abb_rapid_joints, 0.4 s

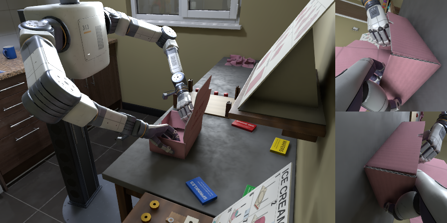R joints 75 46 -130 114 150 41 -132, 495 -138 32, 76 -13 -63, 14 99 -4, 5, tips 14 37 125, 21 57 125, 4 57 125, -13 58 121, -27 58 109. L joints 62 47 -104 100 132 1 -110, 522 73 40, 59 -24 -77, 7 97 -25, 41, tips 15 -22 124, 21 -78 125, 4 -78 125, -12 -75 122, -27 -77 109. Torso joints 753. Base. Camera 713 -860 602, -27 84 -47, 95 30 -2
T_ROB_R: MoveAbsJ [75.3,45.9,-129.7,114.1,149.9,40.9,-132.4], vmax, fine, tool0;
T_ROB_R: g_MoveTo 5.5;
T_ROB_R: Set_thumb [14.1,36.5,124.5];
T_ROB_R: Set_index [20.6,57.1,124.6];
T_ROB_R: Set_middle [3.9,56.9,125.0];
T_ROB_R: Set_ring [-12.6,57.9,121.1];
T_ROB_R: Set_little [-27.4,57.8,109.1];
T_ROB_L: MoveAbsJ [62.3,46.8,-103.7,99.9,132.0,1.2,-110.2], vmax, fine, tool0;
T_ROB_L: g_MoveTo 41.3;
T_ROB_L: Set_thumb [15.4,-21.7,123.9];
T_ROB_L: Set_index [20.6,-78.5,125.1];
T_ROB_L: Set_middle [4.1,-77.5,125.3];
T_ROB_L: Set_ring [-12.1,-74.9,121.6];
T_ROB_L: Set_little [-27.4,-76.7,109.0];
Set_torso [752.8];
Set_base [0.0,0.0,0.0];

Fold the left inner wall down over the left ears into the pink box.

T_ROB_R: MoveAbsJ [74.4,45.7,-129.5,113.3,148.6,41.0,-131.9], vmax, fine, tool0;
T_ROB_R: g_MoveTo 0.5;
T_ROB_R: Set_thumb [18.0,48.3,121.4];
T_ROB_R: Set_index [20.5,55.4,124.4];
T_ROB_R: Set_middle [4.3,54.3,123.3];
T_ROB_R: Set_ring [-12.5,58.5,121.2];
T_ROB_L: MoveAbsJ [78.7,41.2,-124.7,101.2,139.0,9.6,-109.2], vmax, fine, tool0;
T_ROB_L: g_MoveTo 28.4;
T_ROB_L: Set_thumb [15.4,-29.1,122.9];
T_ROB_L: Set_index [20.8,-70.6,124.2];
T_ROB_L: Set_middle [4.2,-71.5,124.3];
T_ROB_L: Set_ring [-12.1,-69.6,121.6];
T_ROB_L: Set_little [-27.5,-72.5,109.0];
Set_base [0.0,0.1,0.0];
